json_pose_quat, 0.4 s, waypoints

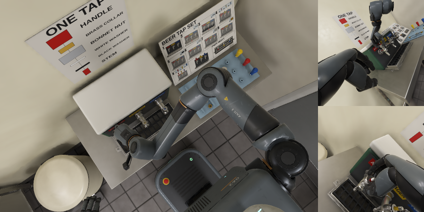R 476 106 988, 1 -1 -100, 99 15 1, 32, tips 17 22 124, 26 71 125, 6 71 125, -13 40 66. L 330 371 976, 37 -39 -84, -60 59 -54, 22, tips 17 -27 123, 25 -66 124, 6 -66 125, -14 -66 121. Base. Camera 316 44 2107, 15 -13 -98, -65 -76 0
{"right": {"position": [0.476, 0.106, 0.988], "rotation": [0.007, 0.651, 0.759, 0.001], "gripper": 0.032, "thumb": [0.017, 0.022, 0.124], "index": [0.026, 0.071, 0.125], "middle": [0.006, 0.071, 0.125], "ring": [-0.013, 0.040, 0.066]}, "left": {"position": [0.330, 0.371, 0.976], "rotation": [0.100, -0.371, 0.886, -0.260], "gripper": 0.022, "thumb": [0.017, -0.027, 0.123], "index": [0.025, -0.066, 0.124], "middle": [0.006, -0.066, 0.125], "ring": [-0.014, -0.066, 0.121]}, "base": [0.000, 0.000, 0.000]}

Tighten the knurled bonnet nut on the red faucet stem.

{"right": {"position": [0.475, 0.106, 0.988], "rotation": [0.002, 0.254, 0.967, 0.002], "thumb": [0.017, 0.021, 0.124]}}
